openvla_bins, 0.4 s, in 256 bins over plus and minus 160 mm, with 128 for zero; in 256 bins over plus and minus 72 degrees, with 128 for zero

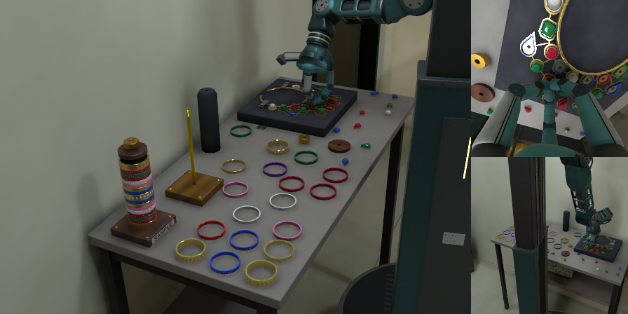R 219 -160 1642, 4 87 50, 54 -44 72, 0, tips 0 -8 151, 8 4 152, -7 4 152. Base. Camera 739, -5 -87 -49

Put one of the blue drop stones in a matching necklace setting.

134 136 84 127 104 115 60 128 113 130 143 137 130 113 137 130 128 128 128
